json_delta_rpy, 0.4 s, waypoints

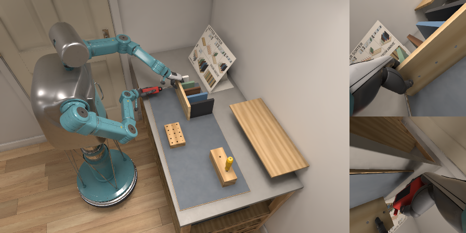R 462 174 70, 100 7 -6, -9 86 -51, 36, tips 8 20 123, 23 69 125, 4 73 126. L 619 146 87, 5 2 -100, -100 -5 -6, 8, tips 16 -44 120, 22 -67 128, 8 -68 128. Base. Camera 302 -980 1219, 16 61 -78, 97 -26 0

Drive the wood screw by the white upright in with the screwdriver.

{"right": {"position": {"x": 10.3, "y": -2.0, "z": 0.7}, "rotation": {"roll": 0.6, "pitch": 0.7, "yaw": -0.2}, "grip": 0.21, "thumb": {"thumb_x": 9.0, "thumb_y": 32.5, "thumb_z": -9.5}, "index": {"index_x": -2.2, "index_y": -19.3, "index_z": -6.1}, "middle": {"middle_x": 0.8, "middle_y": -12.9, "middle_z": -4.2}}, "left": {"position": {"x": -11.3, "y": 1.3, "z": -19.1}, "rotation": {"roll": 0.4, "pitch": 2.8, "yaw": 0.0}, "grip": 0.00, "thumb": {"thumb_x": 6.4, "thumb_y": -35.0, "thumb_z": -23.7}, "index": {"index_x": -3.8, "index_y": 44.8, "index_z": -23.1}, "middle": {"middle_x": -2.7, "middle_y": 27.5, "middle_z": -12.3}}, "base": {"forward": -0.3, "left": -0.1, "turn_left": 0.0}}
